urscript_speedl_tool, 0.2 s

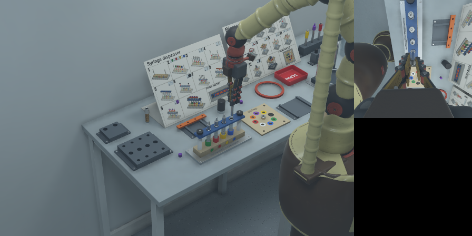R 215 1246 1819, 1 100 0, -59 0 81, 13. Base. Camera 1460, 0 59 81, 100 1 0

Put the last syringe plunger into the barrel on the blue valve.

speedl(in_tool([0.005, 0.005, 0.038, 0.00, 0.00, 0.00]), a=5)
rq_move(255)
set_base([0.000, 0.000, 0.00])
